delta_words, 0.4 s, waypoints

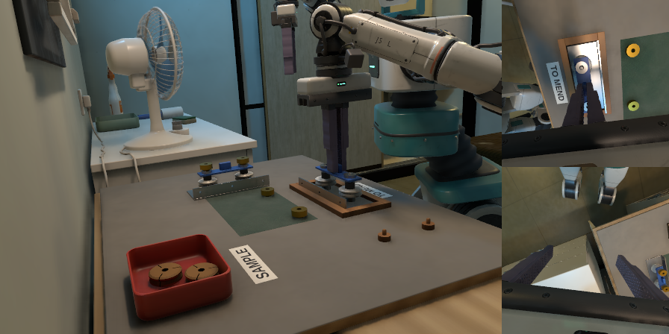R 111 20 1179, 0 100 0, -16 0 -99, 128. L 148 195 748, 0 100 0, -94 0 -35, 7. Base. Camera 273, -2 24 97, 100 8 0

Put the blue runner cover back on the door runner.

R right 0 L down 7 tipaway 0 open 31 B500500500
